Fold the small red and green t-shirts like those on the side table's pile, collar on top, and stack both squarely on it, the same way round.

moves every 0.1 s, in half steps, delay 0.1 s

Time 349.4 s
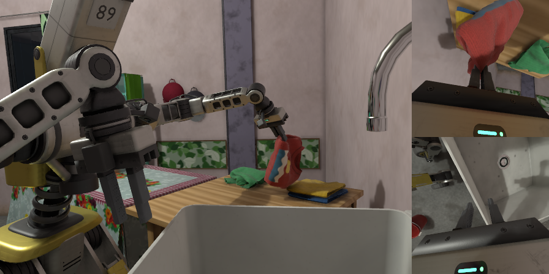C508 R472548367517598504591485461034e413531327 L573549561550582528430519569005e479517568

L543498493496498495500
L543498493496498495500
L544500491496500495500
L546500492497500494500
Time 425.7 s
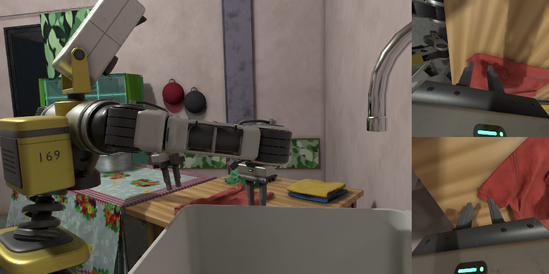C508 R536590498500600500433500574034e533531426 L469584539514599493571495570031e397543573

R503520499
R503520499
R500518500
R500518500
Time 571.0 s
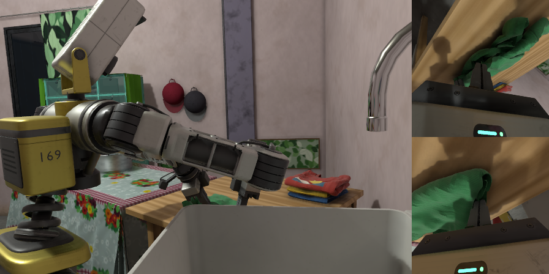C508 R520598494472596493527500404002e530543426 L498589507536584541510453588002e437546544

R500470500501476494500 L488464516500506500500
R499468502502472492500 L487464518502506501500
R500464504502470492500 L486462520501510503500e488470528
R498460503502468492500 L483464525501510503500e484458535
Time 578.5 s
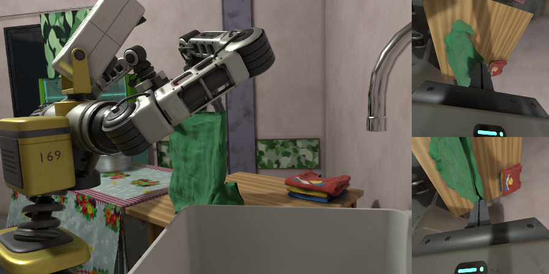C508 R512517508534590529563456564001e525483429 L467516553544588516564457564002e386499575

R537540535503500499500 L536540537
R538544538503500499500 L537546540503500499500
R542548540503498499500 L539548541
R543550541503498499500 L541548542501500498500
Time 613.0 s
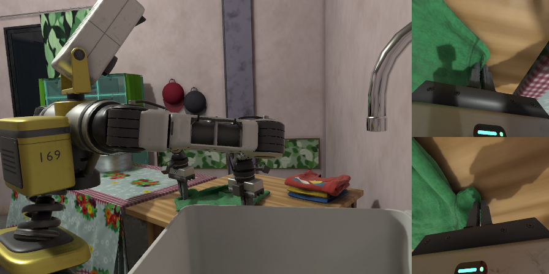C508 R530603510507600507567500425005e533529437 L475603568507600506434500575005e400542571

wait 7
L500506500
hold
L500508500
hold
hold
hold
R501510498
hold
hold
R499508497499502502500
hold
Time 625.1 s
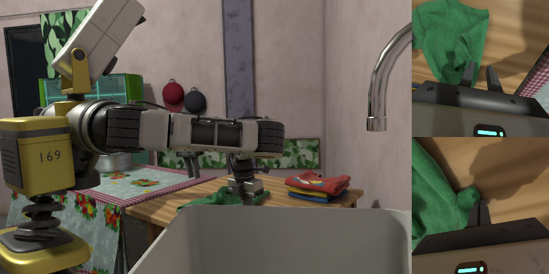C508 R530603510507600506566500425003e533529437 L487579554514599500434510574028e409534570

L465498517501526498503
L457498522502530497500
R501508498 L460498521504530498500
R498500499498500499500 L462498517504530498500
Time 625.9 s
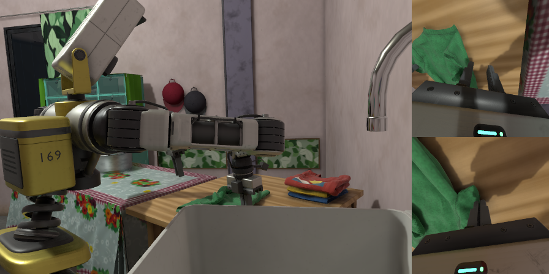C508 R530600511508600505566498425003e533528438 L472578561516599497469508595031e394534575

R484460516 L476498505503530499500
R477460524498500496500 L480500502503530499500
R474460529498500496500 L481502501504530498500
R469464533497500498500 L484502500504530498500
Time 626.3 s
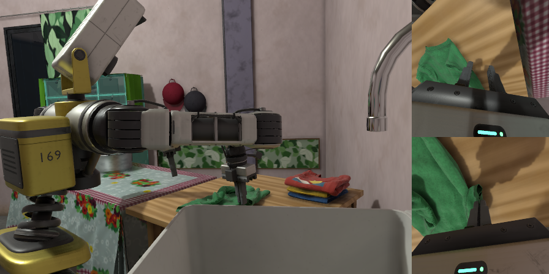C508 R525591515510599503567495426003e532525442 L467578562517598496492506599034e388534576

R465468537497500498500 L484500500504530498500
R460474542496500495500 L487500499504532498500
R459480543496500495500 L486500501504530498503
R460488542498498496500 L487500499503530499500
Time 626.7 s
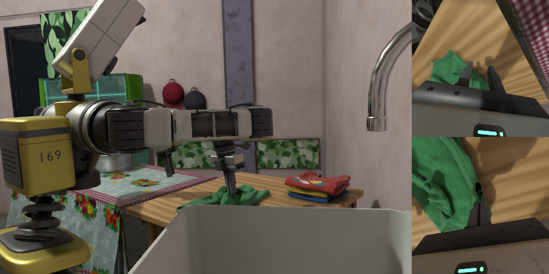C508 R518585523512599500567492426003e529522452 L464578562518598495515503599035e384533576

R462498538498498496500 L486500496503530499500
R467506534498500496500 L488500497504530498500
R471514530497500498500 L487500499502530497500
R477520524497500498500 L489500498504532498500e487490502
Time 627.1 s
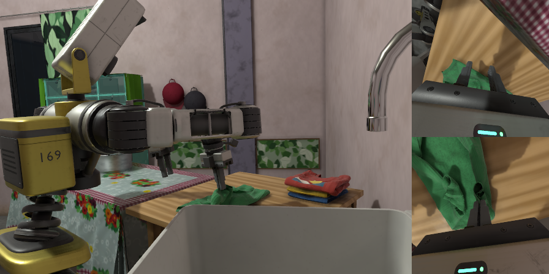C508 R510584531515599498567489427003e524521463 L461578562518598493537500593037e381533576

R482522520498498496500 L490500497504532498503
R488524514 L491500495504530498500
R491524508499500497500 L490500497503530499500
R494524506498500499500 L493500496503530499500
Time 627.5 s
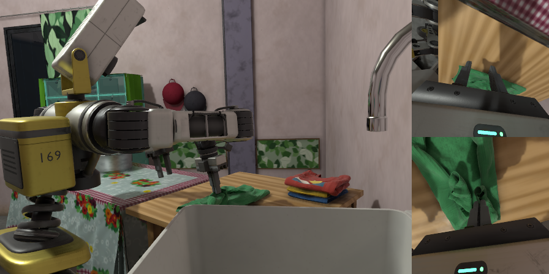C508 R506590535517599496567486427003e519525470 L458578561518598491560497580040e378532576

R498522503498500499500 L493500496504528498500
R500512500498500499500 L495502497501518498500
hold
R500500500
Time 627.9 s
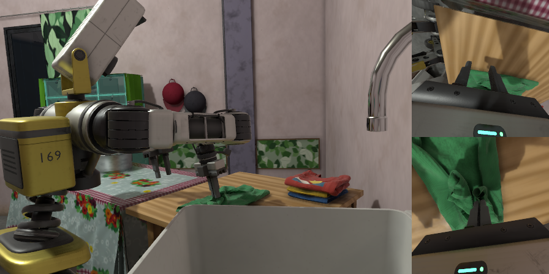C508 R506593536517598495567485428003e518526471 L457578561517598490571495570040e377532576

hold
hold
hold
L500498500
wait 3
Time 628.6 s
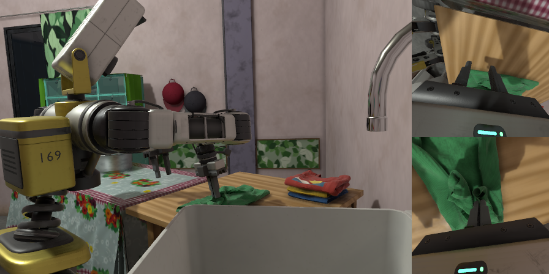C508 R506593536517598495567485428003e518526471 L457577560517598490571495571040e377532576

R492504507502500501500
R486508513503500502500
R483510513503500502500
R487510511502500504500
R490508510502500504500
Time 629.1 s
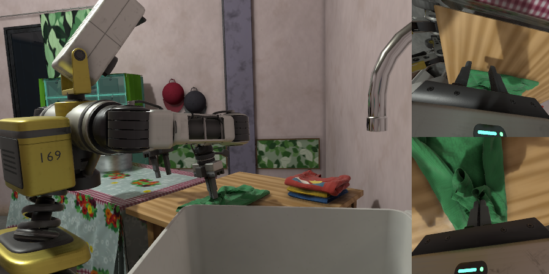C508 R503594538516599497567487427003e517527472 L457577561517598490571495571040e377532576

R491506508503500502510
R493504505503500502507
R496504502502500501505
R498504503502500501500 L501500498
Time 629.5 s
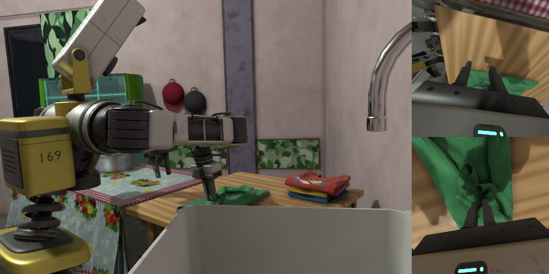C508 R501596539514599499568490427009e516528473 L457577561517598490571495571040e377532576

R495504504502500504500
R493504508504500505500
R490502510508500507500
R484502516509500508500
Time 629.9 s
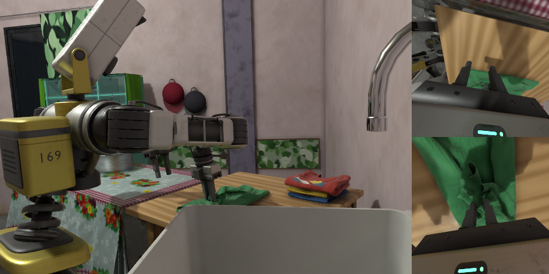C508 R500597540512599501568493427018e516529473 L457577560517598490571495571040e377532576

R483502518509500508500 L498500499
R484502516508500507500
R489498512508500507503
R494486503504500505500 L500502500
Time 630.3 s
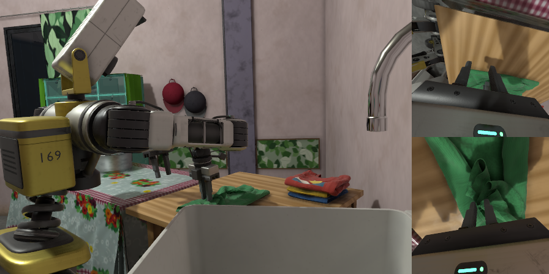C508 R497597544506600508568501427018e516531472 L457577560517598490571495571040e377532576

R498470499
R500450496
R502440492 L501500498
R501460494
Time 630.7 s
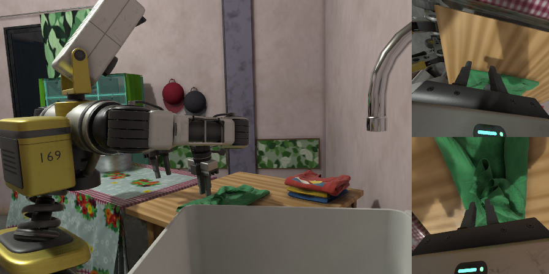C508 R496591544504599510568504427021e518528471 L457578560517598490571495571040e377532576

R501486498
hold
hold
R506492485501484498504e514488480
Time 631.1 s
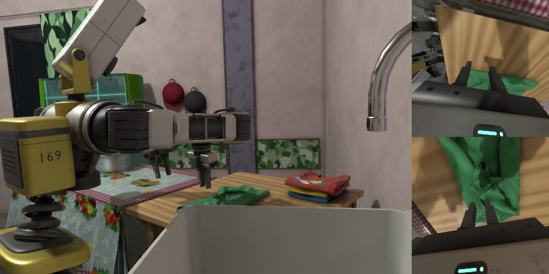C508 R496585543504599509568504427021e519525470 L457578560517598490571495571040e377532576

R513486470503468499506e525482468
R517484463504462498500e529484461 L500502496
R514486464502460497500e527496458 L500502496
R511484465501460498500e523496460 L503498495
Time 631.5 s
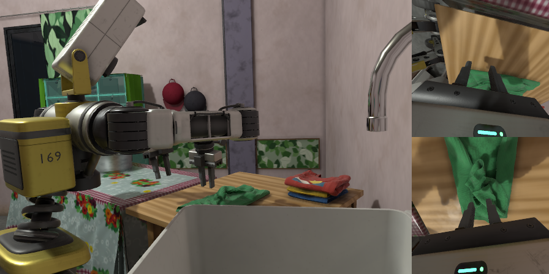C508 R499583537503599512583504444027e523523465 L457578559517598489571495571040e377533576

R510490467501462498504e520492465 L504502493
R509496468502462497500 L504506493e504506500
R507492472502462497500 L504502493
R505494475504462498500 L505502491
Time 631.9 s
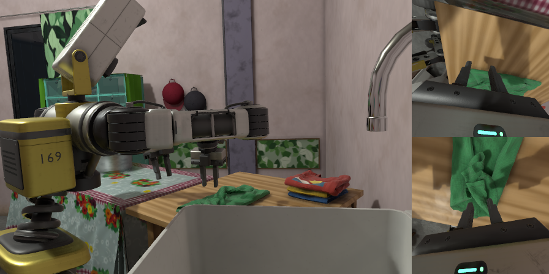C508 R501580530502599515595503470031e527521456 L458578558517598490571495571040e378533576

R502502476501462498503 L505508491
R500500479501464498500 L508506491
R498500480501466498500 L510508487
R497504482503468499500 L512510484
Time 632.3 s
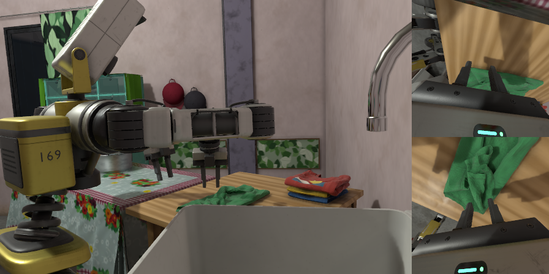C508 R501580525499599516600501498034e530520450 L460579556517598490571495571040e380533576

R497506482503468499500 L513510482
R497508482502466497500 L515512478
R497510482502466497503 L516514477
R495514481501468498500 L518516476
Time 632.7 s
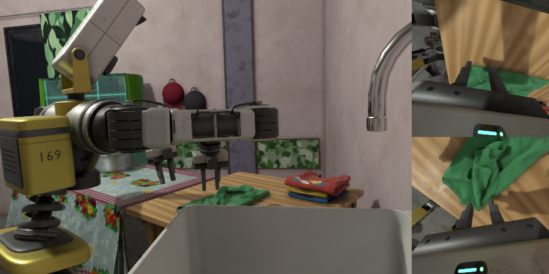C508 R500581521496598518597499523034e531521446 L463582552517598490571495571040e383535576

R497516482501468498500 L519516474
R493516484502466497500 L520518473
R493518484504468498500 L521518471
R493520484503468499500 L524518470
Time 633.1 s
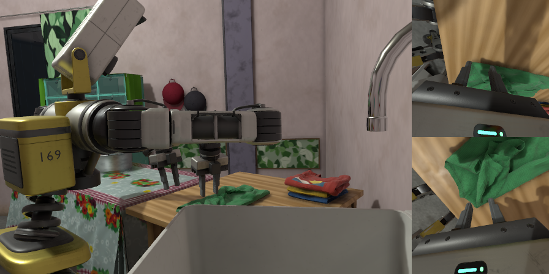C508 R499585517494598518588497547037e532523443 L467586546517598490571495571040e388537575

R492522486501466498503 L525520468
R491524488501466498500 L523522467
R491526488501470498500 L522520469
R495516493501482498500 L516512479
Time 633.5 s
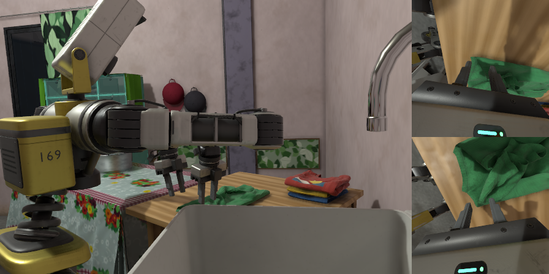C508 R497590514491598517574495567040e533525440 L472590539517598490571495571040e395540573

hold
R500500500
R500500500
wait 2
R500510496 L499510497
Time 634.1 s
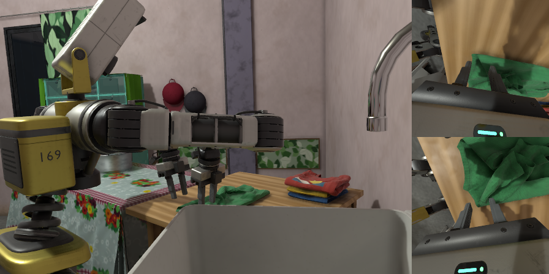C508 R497591514490598517571494571040e533526440 L473591537517598490571495571040e398541572

R500520493 L498520492
R501524491 L498524492
R500522493 L499522495
R500522496 L499522497
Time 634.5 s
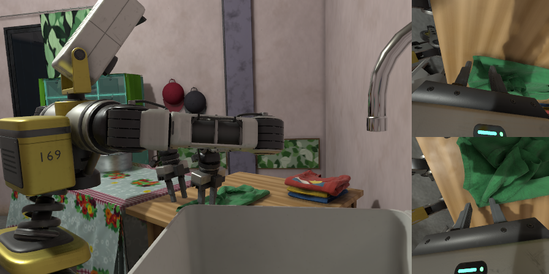C508 R497595512490598517571495571040e533528439 L473595536517598490571495571040e398543571

R499520497 L498522499
R501520498 L500520500
R501518498 L500518500
L500512500
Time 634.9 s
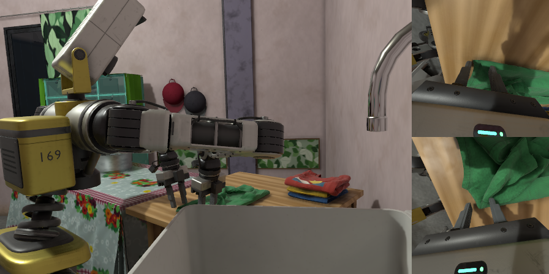C508 R497599512490598517571495571040e532530438 L473599536517598490571495571040e397545571

R500504500
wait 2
L500500500
R500502500 L500502500
R500506500
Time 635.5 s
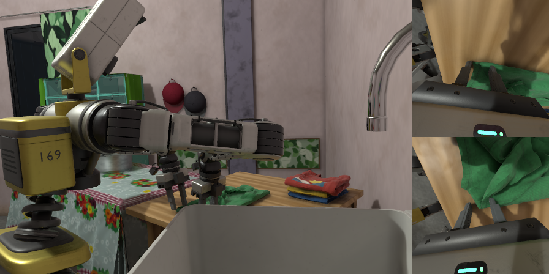C508 R497601512490598517571495571040e532531438 L473601536517598490571495571040e397546570

R500508500 L500504500
R500508500
R500506500
R500506500 L500502500
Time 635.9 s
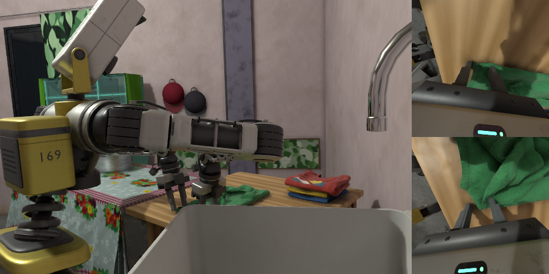C508 R497602512490598517571494571040e532531439 L473601536517598490571495571040e397546570

R500508500 L500504500
R498508499
R498508499 L500502500
L500504500
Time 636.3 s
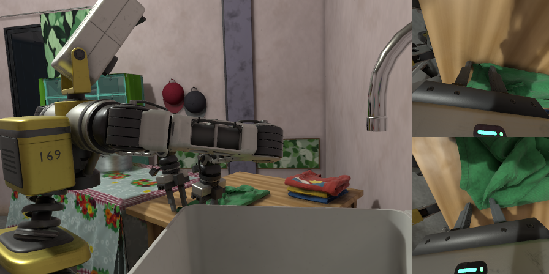C508 R497603512491598518571494571040e532532439 L473602536517598490571495571040e397546570

L500504500
hold
L500502500
hold
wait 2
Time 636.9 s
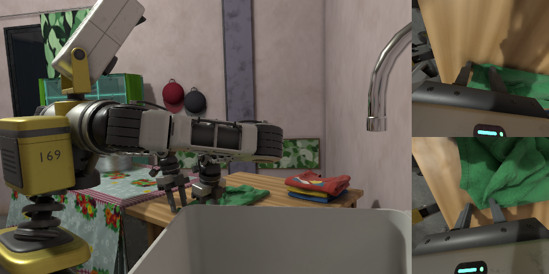C508 R497603512491598517571494571040e532532439 L473603536517598490571495571040e397547570

hold
R500506500
R502506501 L503504502
R502506504500500500495 L502504504500500500495
L502504504
R504508505502500501494 L502504504500500500495
R502506504 L504504505
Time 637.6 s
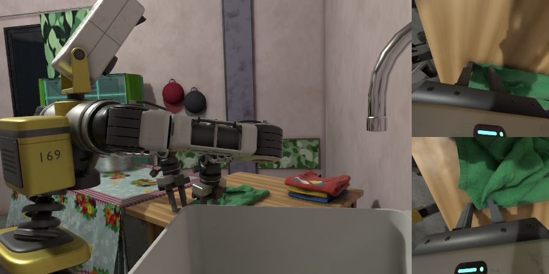C508 R497603512491598518570494571030e532532439 L473603536518598490571495571030e397547570

R503506502500500500495 L502506504500500500495
R505508503 L504506505
R503508502497500501495 L502506504499500502495
R503508502 L504508505
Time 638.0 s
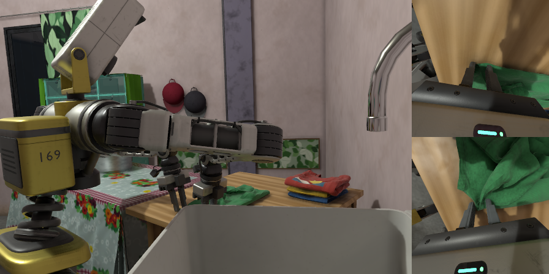C508 R498603513491598518570493571020e532532439 L474603537518598490571494571020e397547570

R503508502499500502495 L502508504500500500494
R504508505 L504508505
R503508502500500500493 L502508504501500503493
R503508502500500500493 L502506504501500503493
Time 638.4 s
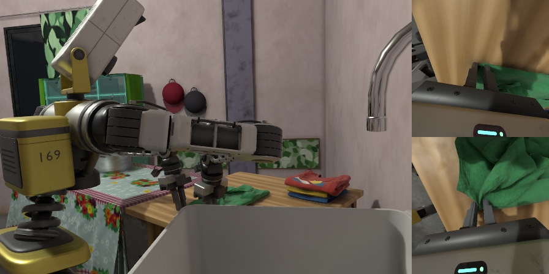C508 R499603514490598518570494571007e532532439 L475603538518598490571494571006e398547570

hold
L500508500500500500495
hold
hold
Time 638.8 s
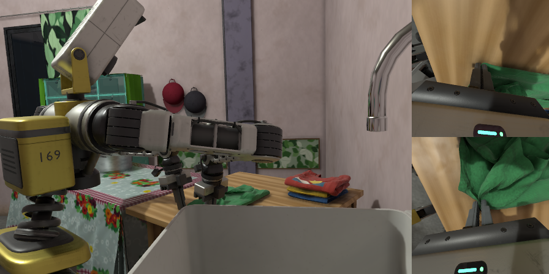C508 R499603514490598518570494571007e532532439 L475603538518598490571494570003e398547570

L499506502
hold
R501506498
L500508500
hold
R500508500
hold
L499506502
hold
hold
L500508500
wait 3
L499506502
hold
hold
L500508500
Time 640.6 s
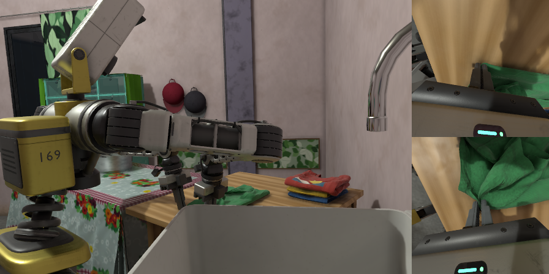C508 R499603514491598518570494571007e532532439 L475603538518598490571494570003e398547570

hold
hold
hold
hold
L499506502
hold
hold
L500508500
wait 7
L499506502
hold
L500508500
hold
hold
hold
hold
hold
L499506502
hold
hold
L500508500
hold
hold
hold
hold
hold
hold
R502506501 L499506502
R502494501 L501494503
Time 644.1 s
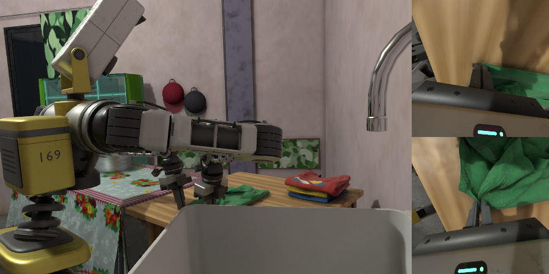C508 R499603514490598518570494571007e532532439 L475603538518598490571494570003e398547570

R503480502501500498500 L502480504501498498500
R505468503503500495495 L504466505505498496500
R506460506505500496500 L506460506505500496500
R510456510505500496500 L511456509505502496500
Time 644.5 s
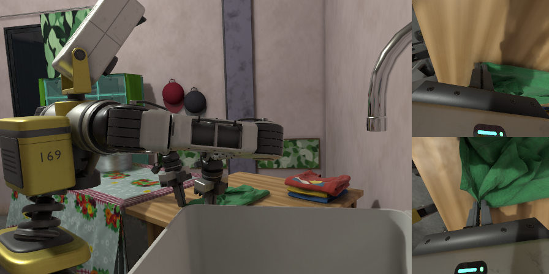C508 R499599514492598519570492571004e532530439 L475599538519598492570492571003e398545571

R514452515505500496500 L514452515505500496500
R519450520505500496500 L520450518505500496500
R524448526506500494500 L525450524506500494500
R531450530506500494500 L532448532506500494500
